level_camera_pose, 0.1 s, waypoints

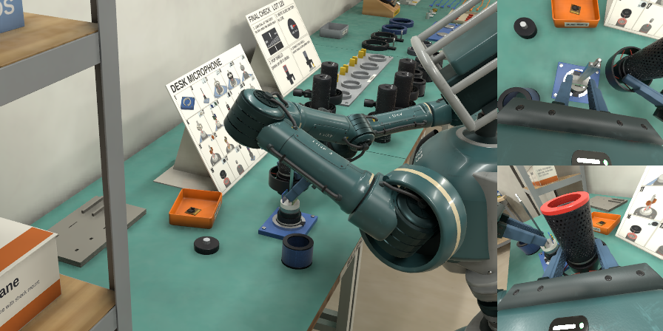R 122 703 1464, -78 25 -58, -60 0 80, 53. L 126 701 1343, -54 81 25, 43 1 90, 29. Base. Camera 795, 1 43 90, 100 -3 0
R531676616422525442440500580053 L531675586446581525543501590029 B500500500

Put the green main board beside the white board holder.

R531675616422525442440499580044 L532676586446581525543501590000 B501500500
